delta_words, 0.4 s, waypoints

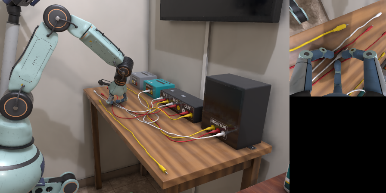R -166 426 1201, -30 84 45, 50 -26 83, 22, tips 0 -19 132, 16 10 133, -17 10 132. Base. Camera 436, 0 31 95, 100 -1 0

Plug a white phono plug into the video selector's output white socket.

R right 2 down 2 away 1 tipaway 0 close 10t500505500i496497500m504498500
